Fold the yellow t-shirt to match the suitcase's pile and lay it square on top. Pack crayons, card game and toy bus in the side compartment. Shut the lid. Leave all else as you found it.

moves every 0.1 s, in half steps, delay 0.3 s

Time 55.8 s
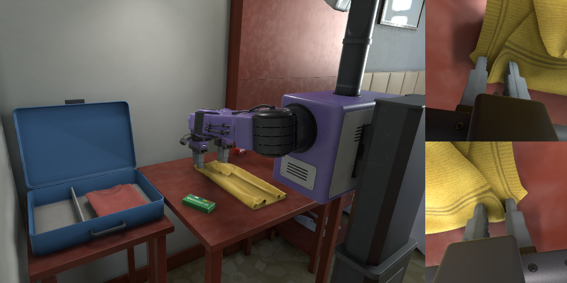C518 R516628562498600496443502582024e589557525 L487628544501600498557497418024e497554464

hold
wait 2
R502506497500500500490 L502506497500500500490
R504506493500500500490 L504506493500500500490
R506506494 L504506493500500500490
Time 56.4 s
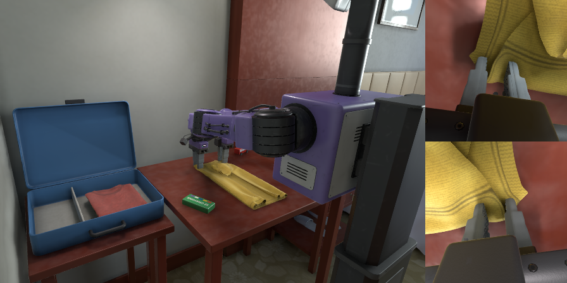C518 R516628562498600496443502582024e589557525 L487628544501600498557497418024e497554464

hold
hold
L501506498
hold
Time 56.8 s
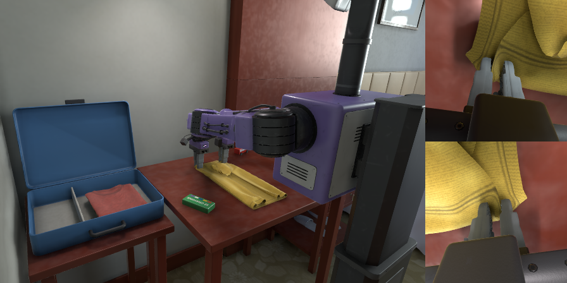C518 R516628561498600496443502582014e591557527 L487628543501600498557498418014e495553463

L501506498500500500503
hold
hold
L500506500498500499497
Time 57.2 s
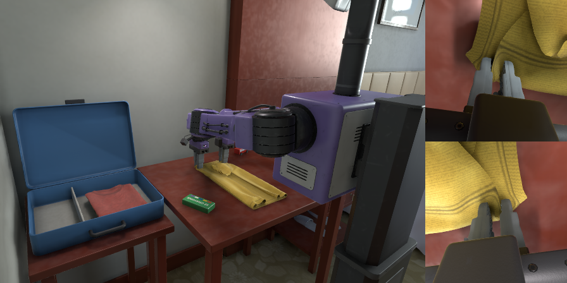C518 R516628561498600496443502582014e592557527 L488628543501600498557498418017e495553463

hold
hold
R500506500
R500506500498500499493 L500506500500500500493
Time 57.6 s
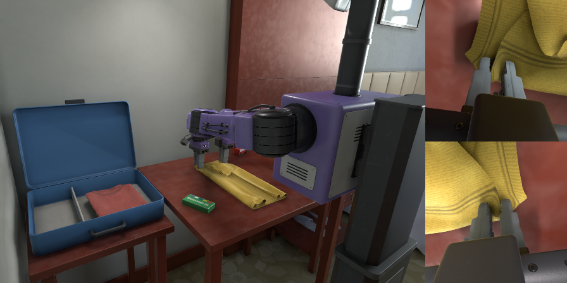C518 R516628561498600496443502582014e592557527 L488628542501600498557497418014e495553463

R503506495498500499493 L502506497500500500493
R505506491 L504506493
L504506493
hold
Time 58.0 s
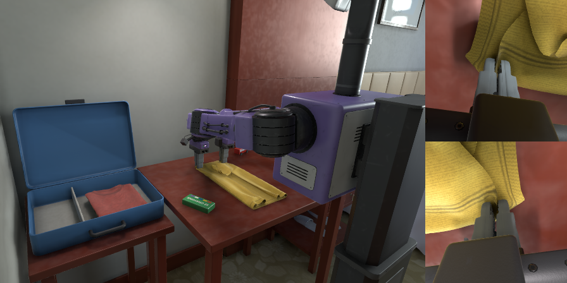C518 R517628561498600496443502582007e591557527 L488628542501600498557497418006e495553463

R504506498501500498500
hold
hold
R500506500
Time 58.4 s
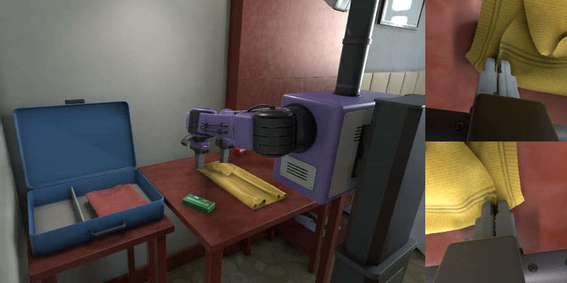C518 R517628560498600496443503582007e593557529 L488628542501600498557497418006e493553462

hold
hold
hold
R500504500
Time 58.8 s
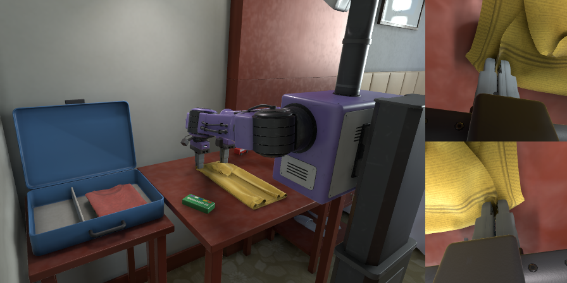C518 R517628560498600496443502582007e593557529 L488628542501600498557497418006e493553462

R500494500e501492498 L500496500e498494496
R500478500e502478501 L501478498e498476496
R500460500e503462502 L501460498e495460497
R500446500e503450502 L500444500500500500495e496450495
R501444498500500500495e503448502 L500442500e497448498
R502454501e500454500 L500454500e501456498
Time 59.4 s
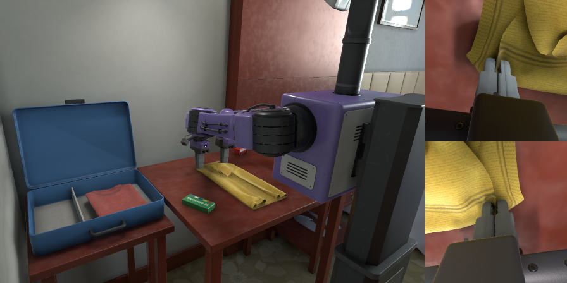C518 R517626560499600496443503582005e593554529 L488627541502600497557497418005e493550461

R502474501e498468496 Le504468500
Re499484495
hold
hold
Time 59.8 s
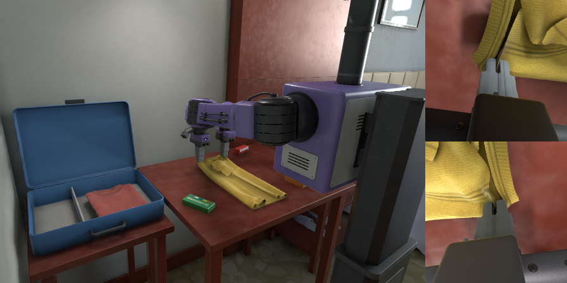C518 R517618560499600496443503582003e593547529 L488618541501600498557497418003e493543461

hold
hold
hold
hold
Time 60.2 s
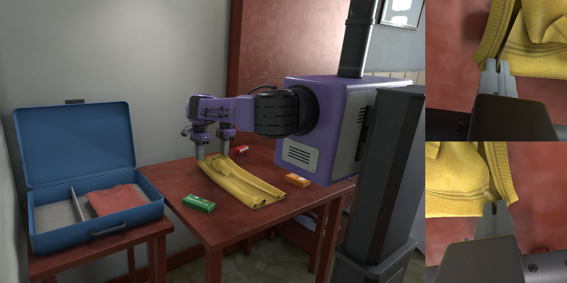C518 R517617560499600496443503582003e593546529 L488618541502600497557497418003e493542462

R503494495502500501500 L503494495502500501500
R506490490503500502500 L506490490503500502500
R509484484 L509484484505500503500
R513482482505500503500 L512480479505500503500
R515478479505500503500 L515476474505500503500
R520476474508500502500 L519474472505500503500
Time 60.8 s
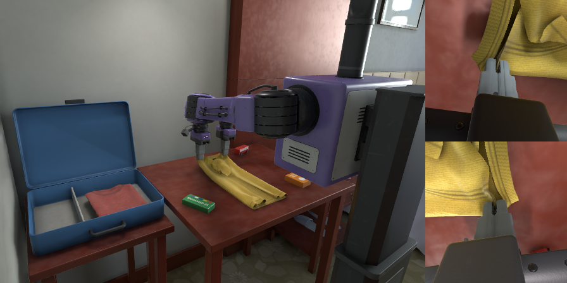C518 R518616559498600497443501582003e596545531 L489616540501600499557499418003e490541460

R520472470508500502500 L520470470507500504500
R524468467508500502500 L524468467507500504500e463474465
R525464466510500503500 L524464463509500505500e462474462
R527462462509500505500e548476525 L526460459508500507500e467472458
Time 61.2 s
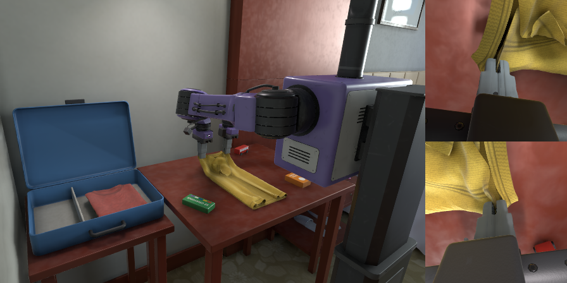C518 R520613555496600501443497582003e603543536 L492613537498600503557503418003e484536454

R527458458510500506500e547478523 L528456456509500508500
R531458455511500504500 L532454454509500508500
R533456452511500504500 L533454452510500506500
R534458450511500504500 L534454450510502506500
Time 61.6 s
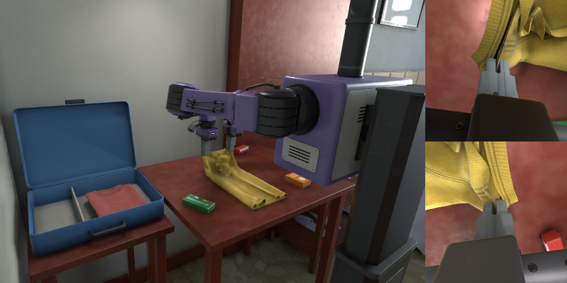C518 R524607549493600507444491582003e611539540 L495607530495600508557509418003e478531447

R535460448511500504500 L535458448509502505500
R535460448509500505500e535472511 L536460447508500507500e482472464
R535462448509500505500e533474510 L536462447508500507500
R537464448509500505500e533478507 L536462447508500507500
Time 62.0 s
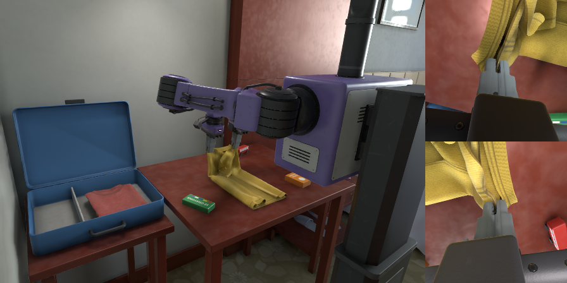C518 R529600541490599513444484581003e617534543 L501599523491599514556517419003e473525440

R537466448509500505500 L537464445508500507500
R537472445509500505500 L538470443508500507500
R536480447509500505500 L538478443509500505500
R537490445509500505500e515488502 L538490443509500505500
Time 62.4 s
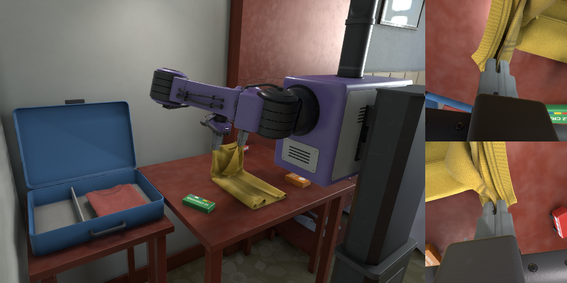C518 R535594533487597518445478580003e623530544 L507593514488597519555522420003e470521434

R537502445509500505500 L538504443509500505500e491496476
R537514445509500505500 L538514443508500507500e495500485
R536524447509500505500 L538524443508500507500e496508491
R535530448510500506500 L537530445509500508500e495506493
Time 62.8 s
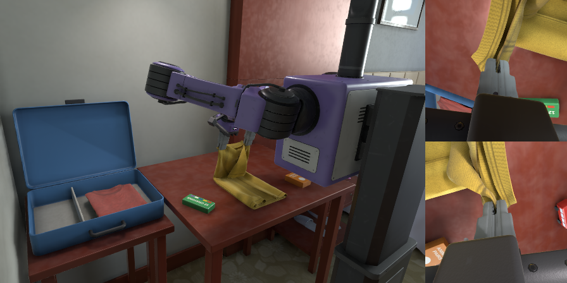C518 R541592524484596523445472579003e626527545 L513591505485596524554528421003e469518430

R535534448510500506500 L536536447509500508500e499514502
R534540450509500508500 L535540448510500506500
R533542452509500508500 L534544450509500505500
R532544454508500507500 L533546452509500505500
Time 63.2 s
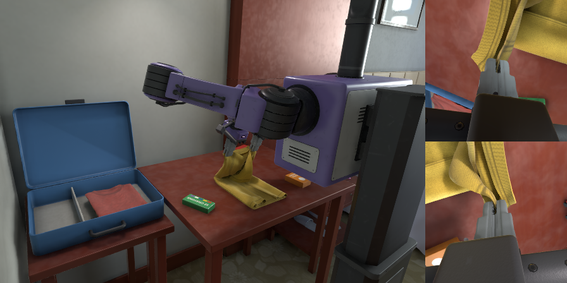C518 R546596516481594528446466577003e627528545 L518595497481594528553534422003e468519428

R532546454509500505500 L532546454508500507500
R532546454509500505500 L532548454508500507500
R532548454509500505500e472528493 L532548454508500507500e507532527
R531548455509500505500e472534493 L532550454509500505500e509540528
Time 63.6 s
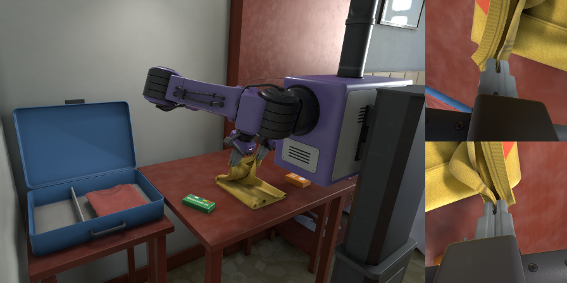C518 R552603509477592533448460575003e625531545 L524602489478592533552540424003e469522430

R528548456507500504500 L531548455507500504500e508544526
R526544459507500504500 L528546456507500504500
R525542461505500503500 L525542461505500503500
R525538466505500503500 L523540465505500503500
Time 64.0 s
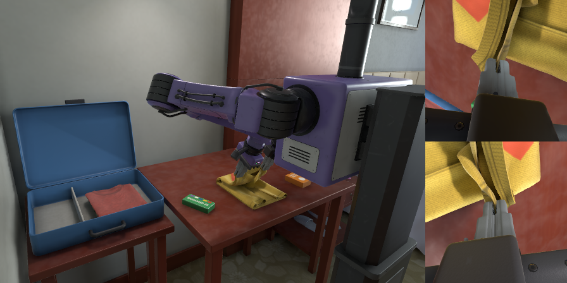C518 R556611501475589537449455574003e620535543 L529610482475590537551545426003e470528435

R523534469 L521536468
R519530472503500502500 L519532472503500502500
R517526475e486528492 L517528475503500502500
R515524479503500502500 L515524479503500502500
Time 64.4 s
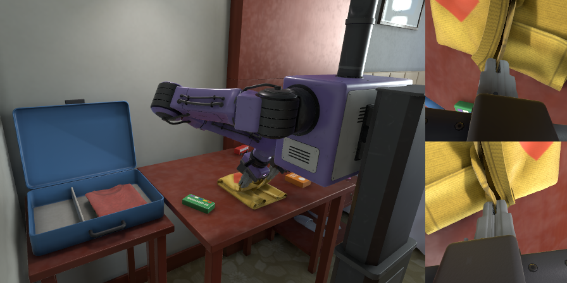C518 R560617496473588539450452572003e616540542 L532617476473588539550547427003e472534439

R512520484 L513520482
R511516485 L511516485501500503500
R505510491502500501500 L506510490
R503506495
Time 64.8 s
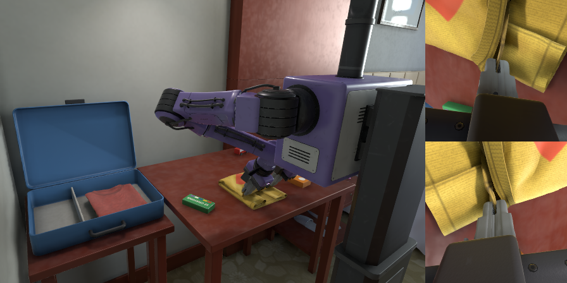C518 R563621492472587541450451572003e613544540 L535621472473587541549549428003e474538441

hold
hold
hold
R501500498497500498525 L500500500499500497525
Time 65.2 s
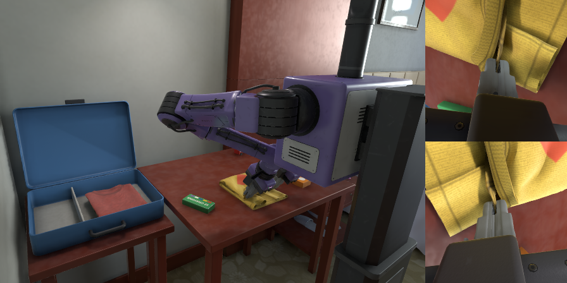C518 R563622491472587541451450571003e612545539 L536622471472587541549550428003e475539443

R501498498495500497500 L501500498496500495500
R502498497490500494500 L502500497492500493500
R502498497488500493500 L503500495488500493500
R506502494485500489500 L504502493484500491500
R507504492482500487500 L505502491481500489500
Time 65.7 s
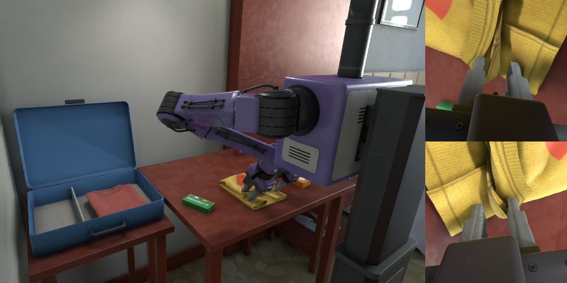C518 R563622491473588539450452572028e613545540 L536622471473588540550548427028e474539442

R509504489480500486500 L509504489480500486500
R509504489480500486500 L510504487480500486500e489494482
R510504487480500486500 L510504487480500486500e488494481
R508504486480500486500 L510502487479500485500e487496479
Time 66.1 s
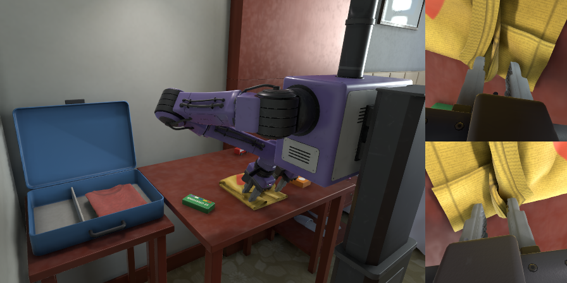C518 R564623489479593531447462576028e615544541 L537622469478593531552538423028e473537440

R510504487480502486500 L508504486479500485500e489492482
R508504486479502488500 L510504487480500486500e488494484
R509502484479500488500 L511504485480500486500
R512504484478500487500 L512502484480500486500
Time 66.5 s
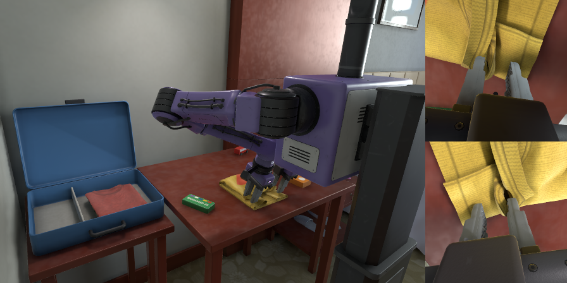C518 R566623487486597521445475580028e618543542 L538623467486597520555525420028e471536437

R512502484480500486500e519510504 L511502485482500487500
R510502487484500488500e513510501 L510502487484500488500
R507502488487500490500 L508502491487498490500
R505502491490500494500 L505502491491500492500
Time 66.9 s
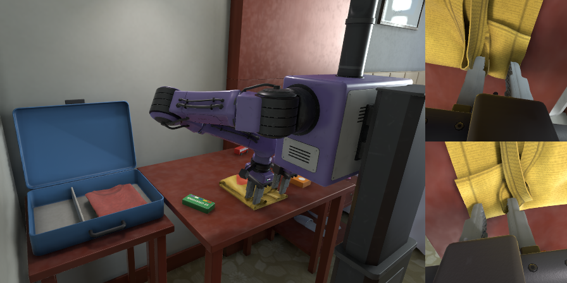C518 R568624485493599510444488582028e621544542 L540624465493599510556512418028e471535436

R503502495493500496500 L504502493493500496500
L502500497497500498500
R501500498
hold
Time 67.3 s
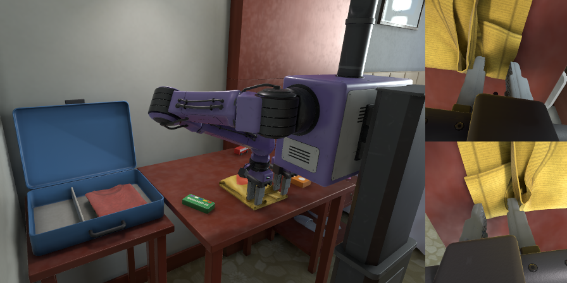C518 R569624483498600503443496582028e622545543 L541624463498600504556504418028e470535435

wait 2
R503500495497500498500 L502500497497500498500
R507500492495500497500 L505502491493500496500
R511502485490500494500 L511502485491500492500
R515502479487500490500 L514502480487500490500
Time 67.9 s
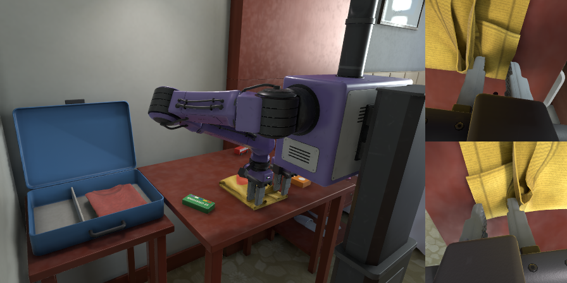C518 R569624483498600503443497582028e622545543 L541624463498600503557503418028e470535435

R518502473484500488500 L517502475484500488500
R520500470482500487500 L518500473482500487500
R519494472482500487500 L518494473482500487500e498508492
R517484475482500487500 L519484476484500488500
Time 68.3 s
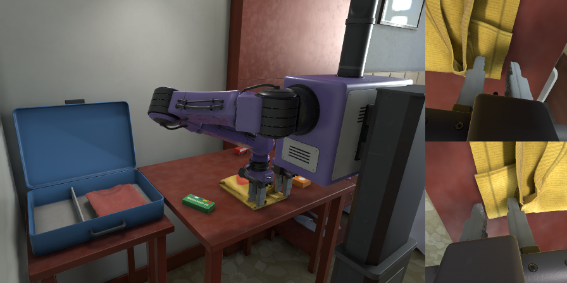C518 R571624480502600496443504582028e622545543 L543624461503600496557496418028e470535434

R510468487e509490505 L511468485488500493500
R501454498e509478508 L501454498
R490454517503500502500 L488454516502500501500
R480464530509500508500 L477464531509500505500
